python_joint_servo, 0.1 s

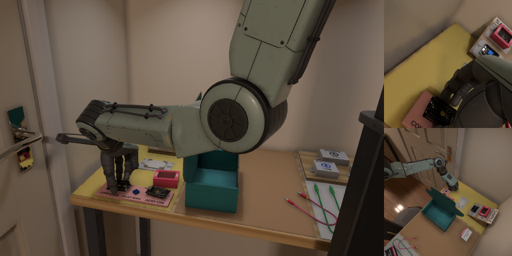R joints 37 7 74 -36 -67 73, 414 -374 29, -1 0 -100, -17 -99 0, 45, tips 19 24 149, 31 88 150, 8 88 149, -14 49 80. Torso joints 836. Base. Camera 241 318 472, -4 -93 -37, -100 3 4
arm.servo_j([0.637, 0.128, 1.285, -0.625, -1.173, 1.283])
arm.gripper.move(0.045)
arm.move_thumb(0.019, 0.024, 0.149)
arm.move_index(0.031, 0.088, 0.150)
arm.move_middle(0.008, 0.088, 0.149)
arm.move_ring(-0.014, 0.049, 0.080)
torso.move(0.836)
base.move(0.000, 0.000, 0.000)

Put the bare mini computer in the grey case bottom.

arm.servo_j([0.638, 0.129, 1.273, -0.628, -1.162, 1.290])
arm.move_index(0.031, 0.089, 0.150)
arm.move_middle(0.008, 0.087, 0.149)
arm.move_ring(-0.013, 0.048, 0.080)
